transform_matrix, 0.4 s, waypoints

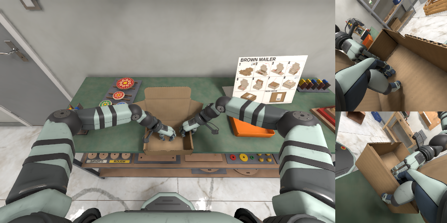R 466 -110 832, -1 1 -100, -14 99 1, 22, tips 13 23 103, 18 57 105, 3 57 104, -10 62 102. L 445 4 814, -1 1 -100, -1 100 1, 23, tips 14 -24 103, 18 -57 104, 4 -61 104, -11 -64 103. Base. Head 0 52. Camera 126 -2 1472, 61 0 -79, 0 -100 0
right matrix: -0.990 -0.139 -0.011 0.466 -0.139 0.990 0.009 -0.110 0.010 0.011 -1.000 0.832; gripper: 0.022; thumb: 0.013 0.023 0.103; index: 0.018 0.057 0.105; middle: 0.003 0.057 0.104; ring: -0.010 0.062 0.102
left matrix: -1.000 -0.006 -0.013 0.445 -0.006 1.000 0.006 0.004 0.013 0.006 -1.000 0.814; gripper: 0.023; thumb: 0.014 -0.024 0.103; index: 0.018 -0.057 0.104; middle: 0.004 -0.061 0.104; ring: -0.011 -0.064 0.103
base: 0.000 0.000 0.000
head: 0.001 0.909

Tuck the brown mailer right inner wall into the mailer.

right matrix: -0.990 -0.138 -0.004 0.466 -0.138 0.989 -0.060 -0.112 0.012 -0.059 -0.998 0.832; gripper: 0.006; thumb: 0.015 0.043 0.098; index: 0.017 0.044 0.102; middle: 0.004 0.051 0.102; ring: -0.010 0.058 0.101
left matrix: -1.000 -0.010 -0.016 0.443 -0.011 0.999 0.033 0.012 0.016 0.033 -0.999 0.798; gripper: 0.033; thumb: 0.013 -0.016 0.105; index: 0.018 -0.063 0.106; middle: 0.004 -0.063 0.105
head: 0.002 0.907
